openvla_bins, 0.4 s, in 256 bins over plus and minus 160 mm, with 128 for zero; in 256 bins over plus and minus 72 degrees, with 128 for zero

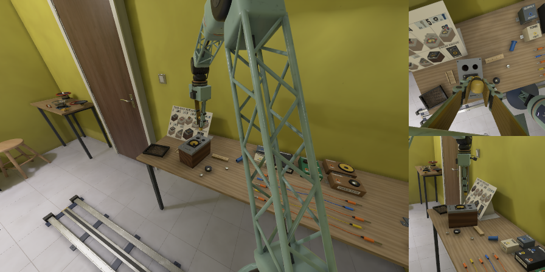R -27 -93 914, 0 84 54, 63 42 -66, 30. Base. Head -24 32. Camera 722, 0 -84 -54

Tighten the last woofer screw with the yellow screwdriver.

129 129 127 128 181 161 32 128 128 128 128 128
